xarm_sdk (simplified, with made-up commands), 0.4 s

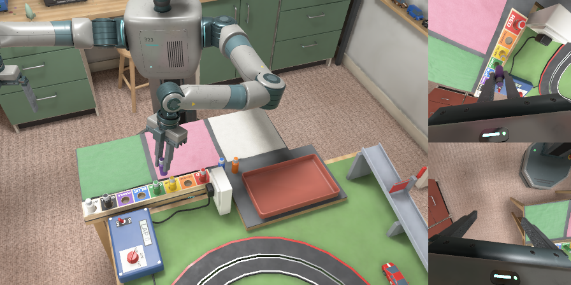R 449 -502 232, 0 0 -100, 0 100 0, 128. L 654 9 157, 19 -16 -97, 63 77 -1, 25. Camera 1424 136 1130, -66 4 -75, 4 100 1
right.set_servo_cartesian([448.9, -502.1, 232.3, -179.9, -0.1, -180.0])
right.set_gripper_position(850)
left.set_servo_cartesian([653.5, 9.2, 157.0, -179.7, 14.6, 140.8])
left.set_gripper_position(163)

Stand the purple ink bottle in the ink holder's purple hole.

right.set_servo_cartesian([448.8, -502.1, 232.3, -179.9, -0.1, -180.0])
left.set_servo_cartesian([681.7, -71.7, 157.6, -179.6, 15.2, 141.5])
left.set_gripper_position(138)
